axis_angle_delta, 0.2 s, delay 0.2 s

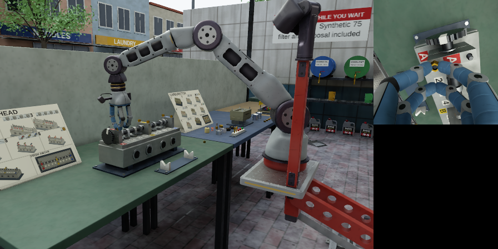R 898 273 197, -2 -7 -100, 97 -23 0, 7, tips 18 -12 145, 18 10 146, -18 5 145, -18 -5 145. Base. Camera 56 1088 441, 53 -83 -20, -84 -54 2

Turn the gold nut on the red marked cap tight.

position: -1.0 0.6 0.0; rotation: 0.00 0.00 -1.00 34.9; gripper: 0.0; thumb: 0.0 2.2 -1.2; index: 0.0 -3.4 -2.1; middle: 0.0 -3.1 -2.1; ring: 0.0 3.0 -2.0
base: 0.0 0.0 0.0
